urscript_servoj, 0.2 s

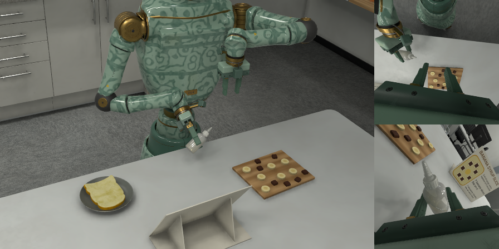R joints 14 26 -58 124 127 81 -28, 423 -67 93, 85 16 -51, 53 -37 76, 44. L joints 107 28 -92 122 132 -107 128, 365 76 272, -1 1 -100, -1 100 1, 40. Torso joints 313. Base. Camera 1805 -694 1176, -77 32 -55, 35 94 6
servoj([0.2385, 0.4458, -1.0092, 2.1706, 2.2171, 1.4150, -0.4950]) # right
rq_move(152) # right
servoj([1.8717, 0.4959, -1.6038, 2.1340, 2.3118, -1.8637, 2.2382]) # left
rq_move(162) # left
set_torso([0.313])
set_base([0.000, 0.000, 0.0000])

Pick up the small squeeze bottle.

servoj([0.1547, 0.5116, -0.9331, 2.1703, 2.3201, 1.1317, -0.0994]) # right
rq_move(155) # right
servoj([1.8170, 0.3123, -1.6012, 1.9634, 2.2544, -1.8543, 2.2585]) # left
set_base([0.000, 0.000, 0.0001])
